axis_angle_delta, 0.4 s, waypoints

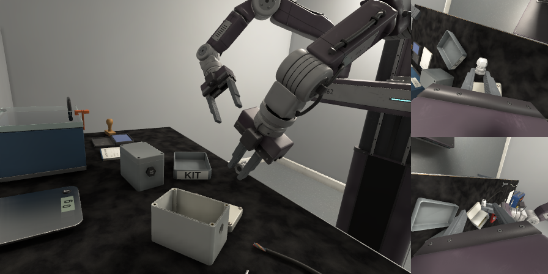R 474 -227 1051, 16 76 -63, -39 63 67, 72. L 560 -49 950, -1 -53 -85, -19 83 -52, 25. Camera 907 354 1176, -51 -82 -28, -86 51 6

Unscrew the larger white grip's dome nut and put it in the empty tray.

right position: 1.0 2.1 -1.6; rotation: 0.37 0.59 -0.71 47.5; gripper: 6.3
left position: 0.2 -3.6 0.2; rotation: -0.49 0.38 0.78 23.2; gripper: 0.0
